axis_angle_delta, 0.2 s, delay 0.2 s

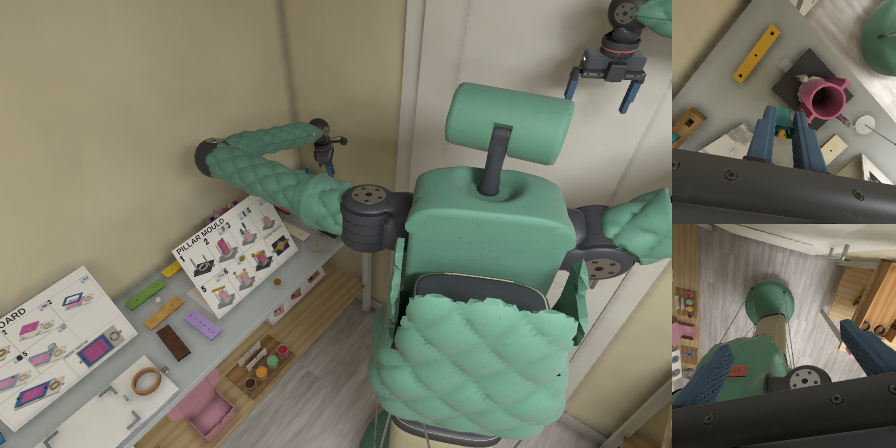R 347 -235 782, 0 0 -100, 0 -100 0, 110. L 739 499 217, 2 -20 -98, -100 -8 0, 17. Base. Camera -651 135 1289, 70 18 -69, 21 -98 -4

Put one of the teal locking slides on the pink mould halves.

right position: 0.0 0.0 0.0
left position: -5.6 -3.8 -0.6; rotation: -0.01 0.02 -1.00 17.9; gripper: 0.0
base: 0.0 0.0 0.0
